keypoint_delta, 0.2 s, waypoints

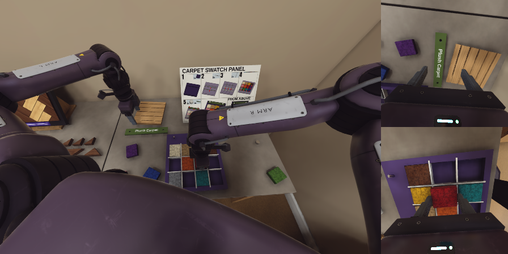R 47 551 209, 6 100 7, 7 6 -100, 64. L -278 494 421, 0 100 0, -7 0 100, 85. Base. Head 22 55. Camera 1435, 0 82 58, 100 0 0

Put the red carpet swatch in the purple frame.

R500503499502500489500499512 L500500500 B500500500
